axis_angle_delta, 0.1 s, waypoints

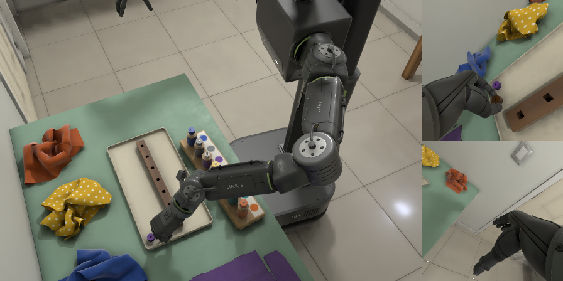R 494 -281 247, 0 0 -100, 100 0 0, 81, tips 13 -10 103, 18 89 104, 3 90 105, -11 90 102, -24 88 86. L 573 411 28, 0 0 -100, -98 -21 0, 7, tips 13 -25 104, 14 -52 105, 6 -37 61, -8 -34 54, -18 -33 49. Base. Camera 594 910 1065, -18 -58 -79, -96 29 0

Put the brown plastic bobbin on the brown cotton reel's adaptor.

right position: -0.1 0.0 0.0; rotation: 0.15 -0.99 -0.02 0.1
left position: -5.8 -2.5 5.0; rotation: -0.02 0.00 -1.00 14.8; gripper: 0.0; thumb: 0.2 -1.4 -0.5; index: 0.2 1.3 -0.5; middle: 0.0 0.0 -0.3; ring: 0.0 0.0 -0.3; little: 0.1 0.0 -0.3
base: 0.0 0.0 0.0
